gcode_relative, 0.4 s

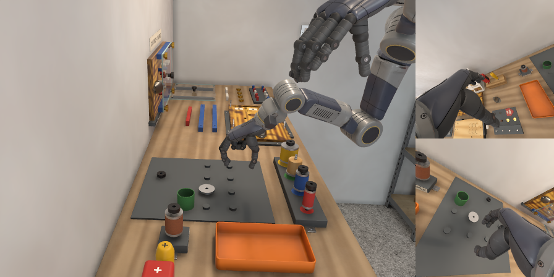R 503 -259 108, -1 0 -100, 85 -53 -1, 56, tips 15 11 124, 24 82 125, 6 82 125, -10 40 65, -22 39 59. L 506 106 459, 0 0 -100, -100 0 0, 96, tips 15 12 123, 21 -106 124, 4 -106 125, -13 -107 122, -28 -104 102. Base. Camera 821 569 574, -24 -88 -41, -97 24 4

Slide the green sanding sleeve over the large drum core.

T1 G91 G1 X93.3 Y17.2 Z-14.1 A-0.2 B-0.3 C12.7 S55.7
